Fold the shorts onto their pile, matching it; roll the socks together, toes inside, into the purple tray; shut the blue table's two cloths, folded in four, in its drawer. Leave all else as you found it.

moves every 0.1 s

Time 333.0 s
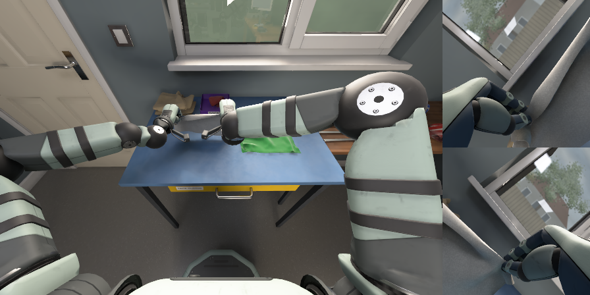C549 R504589373495574567494433574000t513533605i517542605m504543605r489538602e556531293 L459597375504575566496566425000t513468605i518457606m504456606r489462602e400555284 E500549

R501499498501500500500
hold
hold
hold
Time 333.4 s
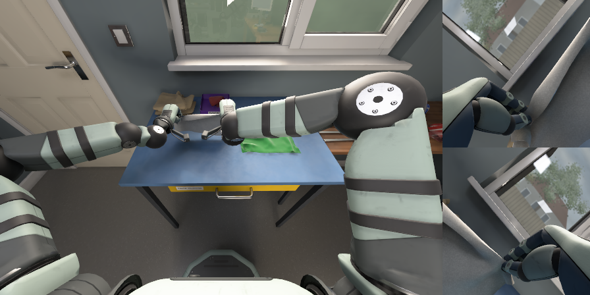C549 R504589373495574567494433574000t513533605i517542605m504543605r489538602e556531293 L459597375504575566496566425000t513468605i518457606m504456606r489462602e400555284 E500549

hold
hold
hold
hold
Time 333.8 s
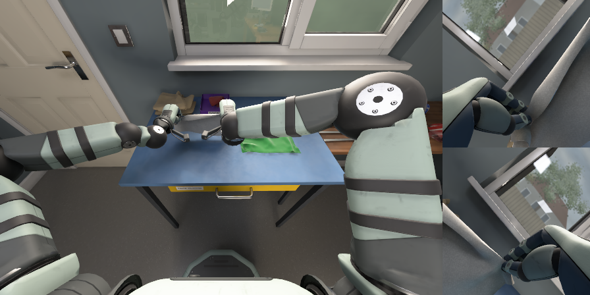C549 R504589373495574567494433574000t513533605i517542605m504543605r489538602e556531293 L459597375504575566496566425000t513468605i518457606m504456606r489462602e400555284 E500549

hold
hold
hold
hold
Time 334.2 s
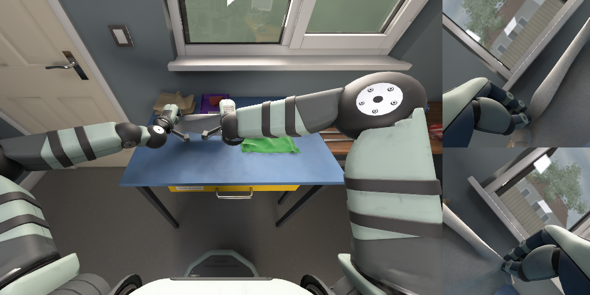C549 R504589373495574567494433574000t513533605i517542605m504543605r489538602e556531293 L459597375504575566496566425000t513468605i518457606m504456606r489462602e400555284 E500549

hold
hold
hold
hold
R501505488 L501509489501501500500
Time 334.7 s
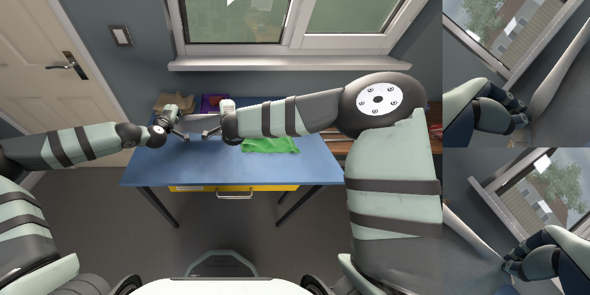C549 R504589373495574567494433574000t513533605i517542605m504543605r489538602e556531293 L459597375504575566496566425000t513468605i518457606m504456606r489462602e400555284 E500549

R500511476499500500500e498504503 L501519478e490512495
R499514469498500500500 L500522472499500500500
R500514469496500500500 L500517471497500500500
R501513468495500500500 L501514470496500501500
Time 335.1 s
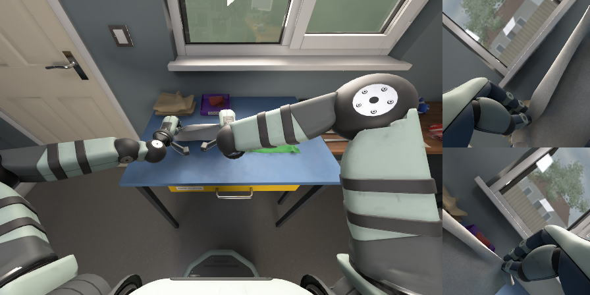C549 R504595362495576565494435576000t513533605i517542605m504543605r489538602e555532294 L459605366505576565495565424000t513468605i518457606m504456606r489462602e396558281 E500549

R501512467495500500500e480491491 L502513468495500501500
R501512465496500499500e470484483 L502510467495500500500
R501510467496501499500e468483480 L500506468495500500500
R501506478e480490487 L500502478
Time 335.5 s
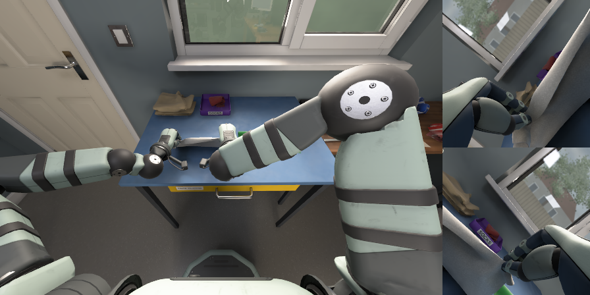C549 R504600348495580559494440580000t513533605i517542605m504543605r489538602e544527288 L460610352504580560495560420000t513468605i518457606m504456606r489462602e393559278 E500549

hold
hold
hold
hold
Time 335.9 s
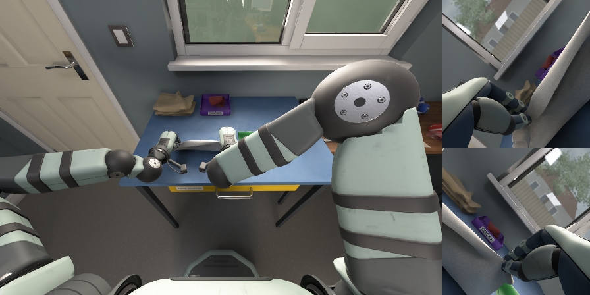C549 R504601346496581559494441581000t513533605i517542605m504543605r489538602e542526287 L459610350504581559495559420000t513468605i518457606m504456606r489462602e393558278 E500549

hold
R500499497
R500499497
hold
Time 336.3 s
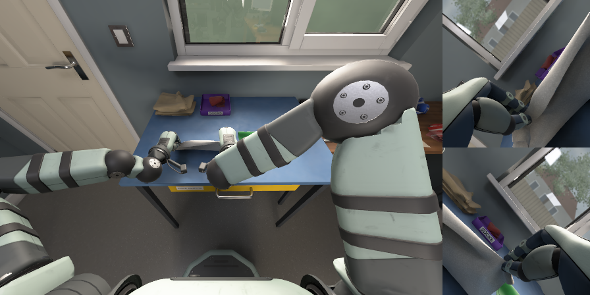C549 R504601346496581559494441581000t513533605i517542605m504543605r489538602e542526287 L459610350504580559495559420000t513468605i518457606m504456606r489462602e393559278 E500549

R500500499
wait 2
R501499499
R501499498
R501503496497500500500 L502502497497500500500
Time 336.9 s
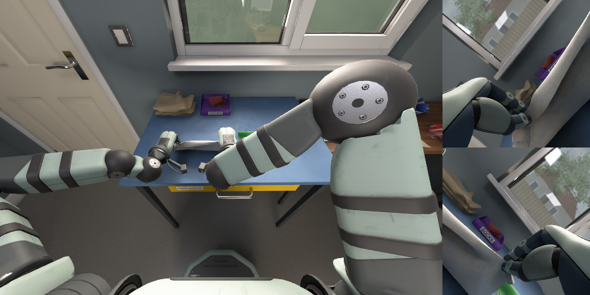C549 R504601346496581558494441581000t513533605i517542605m504543605r489538602e542526287 L459610350504581559495559419000t513468605i518457606m504456606r489462602e393559278 E500549

R501507492494500500500 L502505494494500501500
R501512489491500500500 L502507491491500501500
R501516486488500499500 L502510488488500501500
R501518485487500499500 L501510488486500501500
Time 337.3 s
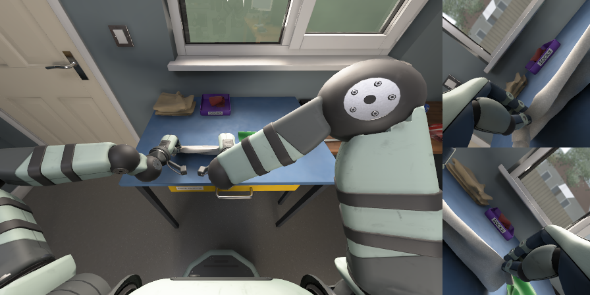C549 R504607341497589546493454588000t513533605i517542605m504543605r489538602e544526287 L460614346504588547494547412000t513468605i518457606m504456606r489462602e397555280 E500549

R501518485486499499500 L500511488486500501500
R500517486486499500500 L500510489486500501500e508494505
R500516487486500500500 L501510489485499502500e508495506
R501515488486500499500 L501510489485500502500e508494505
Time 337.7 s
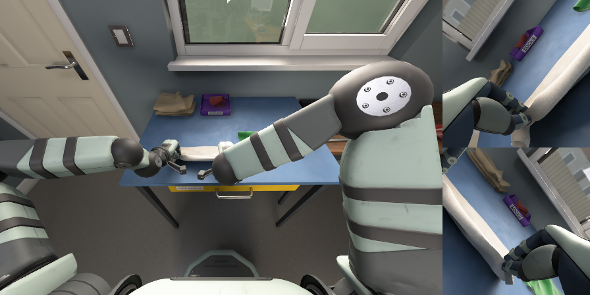C549 R504615335498596528493472596000t513533605i517542606m504543606r489538602e549527289 L460619342502596527494527404000t513468605i518457606m504456605r489462602e400551282 E500549

R501514488485500499500 L501509490485500501500e508494504
R501513489484500499500 L501508491485500501500e507495504
R501514490485500499500 L502508491485500501500
R501511492487500499500 L501507493488500501500
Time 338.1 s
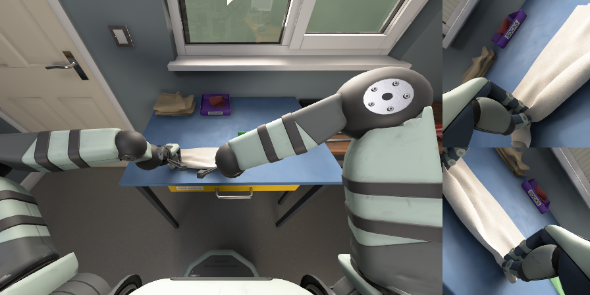C549 R504621330499600507492493599000t513534605i517543606m504543606r489538602e554529292 L460623337501600506494506400000t513468605i518457606m504456605r489462602e402549284 E500549

R501508494490500500500 L501505495491500501500
R501503496495500500500 L501502497495500501500
R501501498 L501500498
hold
hold
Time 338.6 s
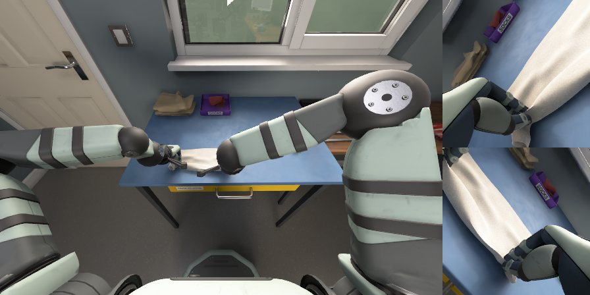C549 R504622329500600500492500600000t513534605i517543606m504543606r489538602e555530293 L460624336500600500494500400000t513468605i518457606m504456605r489462602e404548285 E500549

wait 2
R502500500 L501500499
hold
R502500500 L501500500
R501500500
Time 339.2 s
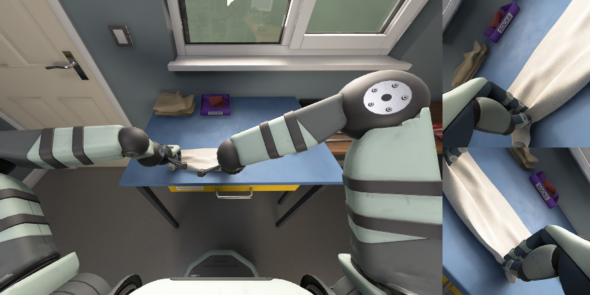C549 R504622330500600500492500600000t513534605i517543606m504543606r489538602e555531293 L460624336500600500494500400000t513468605i518457606m504456605r489462602e404549285 E500549

hold
hold
R501499498 L500500498
Rt501510496i500494498m500499499r500504501 L500500496t500489496i499505498m500501499r500496500
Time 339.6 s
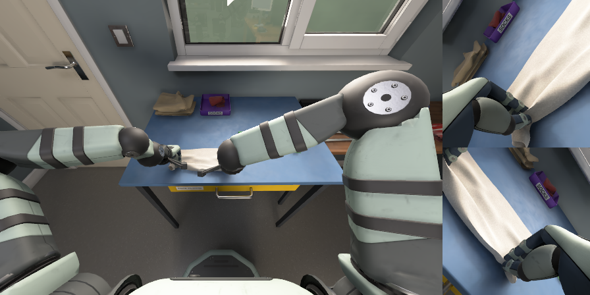C549 R504623330500600500492500600000t513534605i517543606m504543606r489538602e555531293 L459624336500600500494500400000t513468605i518457606m504456605r489462602e404549285 E500549

R501499497t500498499i501507501m499507500r500509501 L500500496t500502499i500491501m500491500r499489501
Rt499488500i500513500m499513500r499518500 L501500496t499513499i499484500m500482500r499481500
R500500498t500486500i500515500m500510499r500516499 L501500496t499517500i499482499m500485500r500482501
R500500498i500512499m500510500r501512500 L501500496m500490500r501489499
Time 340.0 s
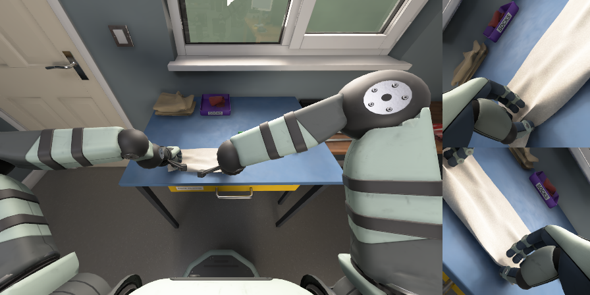C549 R504623329500600500492500600019t513523604i518555606m503554605r489555602e555531293 L459625335500600500494500400027t512480604i517441606m503440605r489442603e403549284 E500549

R501500497t500495500i500506499r501506500 L500500496t500506500m500496500r501492499
L500500496
R501499498m500501500 L501499496
R501499498 L501499496500501500500
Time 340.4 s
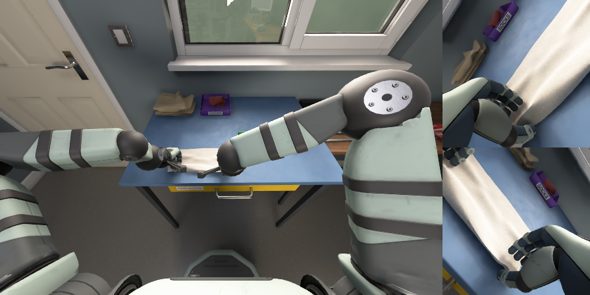C549 R504623328500600500492500600026t513520604i518559605m503559605r490559602e555530293 L459625334500600500494500400034t512484604i517437605m503438605r489437602e403548284 E500549

R501499497 L501500496
L501500496
R500500498 L501500496
R501500498
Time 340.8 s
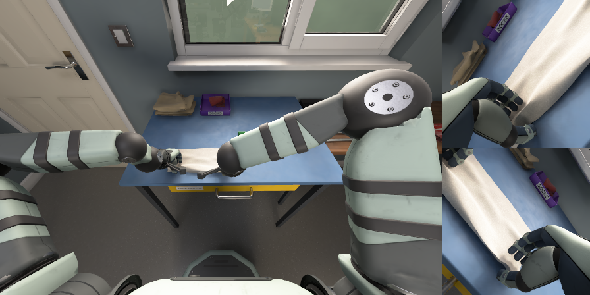C549 R504623328500600500492500600026t513520604i518559605m503559605r490559602e555530293 L459625332500600500493500400034t512484604i517437605m503437605r489437602e403549284 E500549

R501500498 L500500498
R501499498500501500500
hold
hold
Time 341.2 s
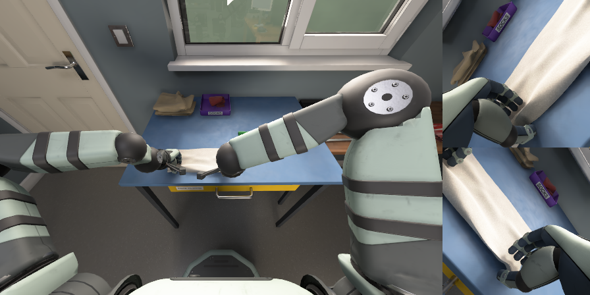C549 R504623327500600500493500600026t513520604i518559605m503559605r490559602e555530293 L459625332500600500493500400034t512484604i517437605m504437605r489437602e402549283 E500549

L501499499
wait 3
R501489500t500497500i500503500m500503500r500503500 L501488499
R502478502500499500500t500493500i500507500m500507500r500507500 L501478500500499500500
R504474504501495500500t500490500i500510500m500510500r500510500 L500474500
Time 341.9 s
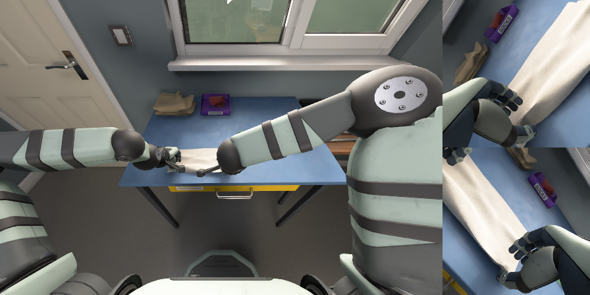C549 R505619328500600500492500600032t513517605i518562605m503562605r490562602e556528290 L459621332500600500493500400034t512484604i517437605m504437605r489437602e403546282 E500549

R507478506500491500500t500489500i500511500m500511500r500511500 L499477500502500499500
R510484509500488500500t500489500i500511500m500511500r500511500 L498482501503500499500
R513488512500486500500t500489500i500511500m500511500r500511500 L497487501503500500500
R516491515500484500500t500491500i500508500m500508500r500508500e537509500 L496490500504500500500
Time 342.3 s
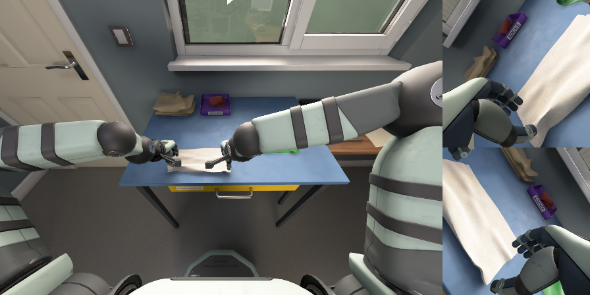C549 R508611332500600500477500597059t512504605i518576606m503576605r490576603e568526288 L458614333501600503494503400034t512484604i517437605m504437605r489437602e401543279 E500549

R518492516500484500500m500505500e538512500 L495492500504500500500
R521493516500484500500 L494493500504500500500
R522494517500484500500 L493493500504500500500
R523495517500484500500 L493494499504500500500
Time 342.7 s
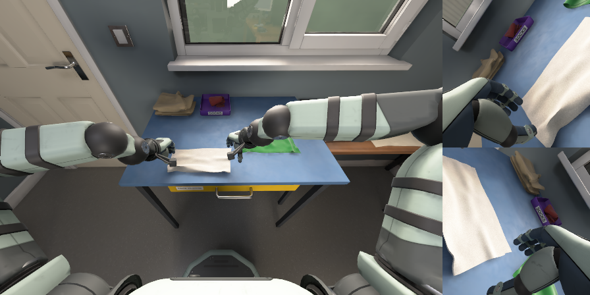C549 R516608339500600500455500589070t512498605i518580606m503580605r490581603e582531287 L455611334501600509494509401034t512484604i517437605m504437605r489437602e398544275 E500549

R523496518500484500500 L492495499504500500500
R523497517500484500500 L492496500504500500500e491509494
R523498517500484500500 L493496500504500500500
R522498516500485500500 L493496500504500500500
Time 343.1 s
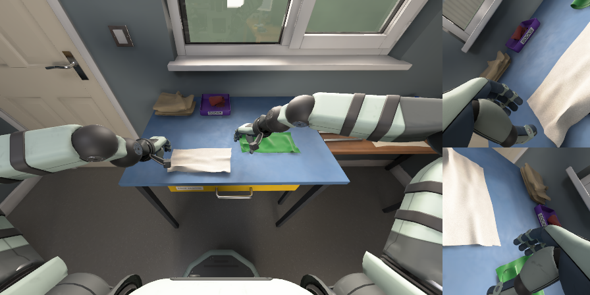C549 R525607347500600500436500577070t512498605i518580606m503581605r490581603e592536286 L452609334501599515494515401034t512484604i517437605m504437605r489437602e394547272 E500549

R521498515500485501500 L493495499504500500500
R520500513500484500500 L493495499503500499500
R519500513500484500500 L493494499503500499500
R519500513500484500500 L493495500504500500500
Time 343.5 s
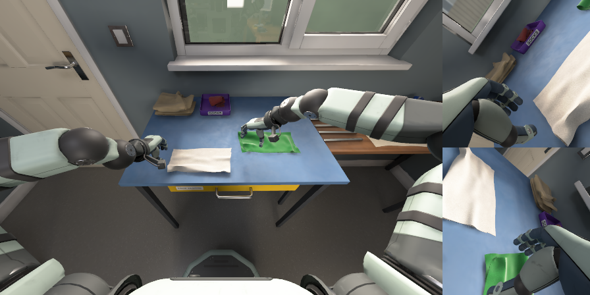C549 R534607354500600500420500560070t512498605i518580606m503581605r490581603e595539286 L449607334502598519494520402034t512484604i517437605m504437605r489437602e390549268 E500549

R519500513500484500500 L492495500504500500500
R519502512500485500500 L493496499504500500500
R519502512500485500500 L492496499503500500500
R520502512500484500500 L492496499503500500500
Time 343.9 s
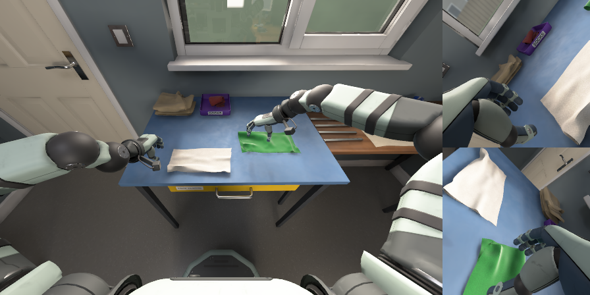C549 R541608359500600500409500541070t512498605i518580606m503581605r490581603e594542289 L446605335502597525494525403034t512484604i517437605m504437605r489437602e387551265 E500549

R520503512500484500500 L492495500504499500500
R519504512500485500500 L493496500504500499500
R519505511500485500500 L493497499503500499500
R520505511500485500500 L492497499503500500500
